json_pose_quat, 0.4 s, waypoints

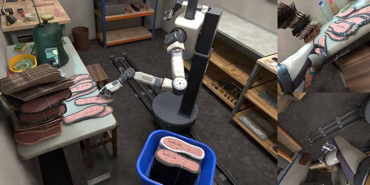R 437 -580 884, 91 -27 -32, -30 9 -95, 21, tips 15 28 125, 21 65 125, 4 65 126, -12 65 121, -27 67 109. L 331 663 743, 18 26 -95, -54 -78 -31, 0, tips 32 -78 95, 29 -111 121, 5 -40 64, -10 -38 59, -22 -37 54. Base. Camera -294 1535 1706, 31 -69 -65, -89 -46 6
{"right": {"position": [0.437, -0.580, 0.884], "rotation": [0.349, -0.485, 0.651, -0.468], "gripper": 0.021, "thumb": [0.015, 0.028, 0.125], "index": [0.021, 0.065, 0.125], "middle": [0.004, 0.065, 0.126], "ring": [-0.012, 0.065, 0.121], "little": [-0.027, 0.067, 0.109]}, "left": {"position": [0.331, 0.663, 0.743], "rotation": [0.150, -0.943, 0.292, -0.048], "gripper": 0.000, "thumb": [0.032, -0.078, 0.095], "index": [0.029, -0.111, 0.121], "middle": [0.005, -0.040, 0.064], "ring": [-0.010, -0.038, 0.059], "little": [-0.022, -0.037, 0.054]}, "base": [0.000, 0.000, 0.000]}

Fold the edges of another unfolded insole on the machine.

{"right": {"gripper": 0.022, "thumb": [0.015, 0.029, 0.125], "ring": [-0.012, 0.065, 0.122], "little": [-0.028, 0.066, 0.109]}, "left": {"position": [0.331, 0.663, 0.742], "rotation": [0.148, -0.944, 0.292, -0.047], "gripper": 0.074, "thumb": [0.021, -0.001, 0.127], "index": [0.023, -0.106, 0.124], "middle": [0.004, -0.091, 0.125], "ring": [-0.012, -0.080, 0.121], "little": [-0.026, -0.062, 0.104]}}
